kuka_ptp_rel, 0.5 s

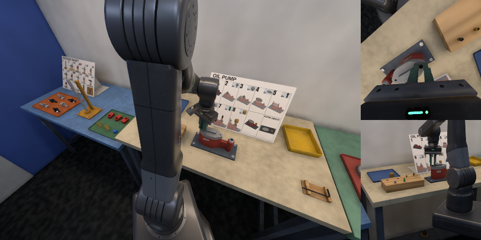R joints 32 19 105 0 57 35, 337 -247 972, 0 0 -100, 92 40 0, 14. Torso joints 432. Camera -90 -22 1477, 70 -18 -69, -25 -97 0

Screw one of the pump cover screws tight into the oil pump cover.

PTP_REL {A1 -0.22, A2 -0.16, A3 0.17, A4 -0.47, A5 -0.17, A6 -58.88}
